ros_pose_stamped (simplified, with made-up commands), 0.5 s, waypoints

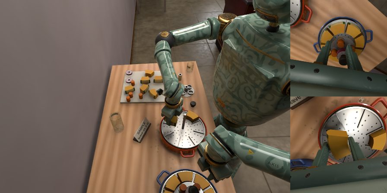R 427 9 141, -1 0 -100, -82 -57 1, 46. L 421 301 227, 0 0 -100, -3 100 0, 36. Base. Camera 648 454 867, -15 -65 -75, -95 30 -7
right_pose: {position: {x: 0.4266, y: 0.0093, z: 0.1411}, orientation: {x: 0.886, y: -0.463, z: -0.003, w: 0.004}}
right_gripper: {position: 0.0458}
left_pose: {position: {x: 0.4211, y: 0.3011, z: 0.2267}, orientation: {x: 0.014, y: -1.000, z: 0.002, w: 0.001}}
left_gripper: {position: 0.0356}
base: {forward: 0.0000, left: 0.0000, turn_left: 0.000}

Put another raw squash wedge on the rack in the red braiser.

right_pose: {position: {x: 0.4394, y: 0.0666, z: 0.1145}, orientation: {x: 0.866, y: -0.500, z: -0.001, w: 0.001}}
right_gripper: {position: 0.0419}
left_pose: {position: {x: 0.4207, y: 0.3010, z: 0.2268}, orientation: {x: 0.014, y: -1.000, z: 0.002, w: 0.001}}
base: {forward: 0.0001, left: -0.0001, turn_left: 0.000}
